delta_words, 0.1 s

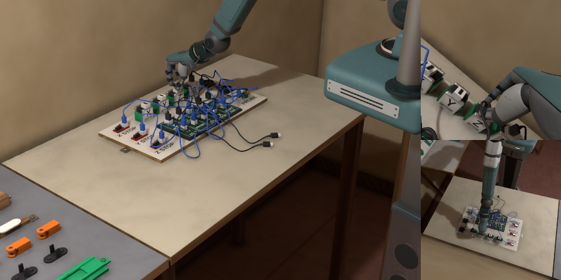R -116 779 1749, -19 97 15, -73 -24 64, 5, tips 15 32 125, 16 59 126, 7 45 64. Base. Camera 867, 0 49 87, 100 1 0

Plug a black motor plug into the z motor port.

R right 1 down 2 away 3 tipnear 1 tipright 1 close 5t501516495i503483494m500500499
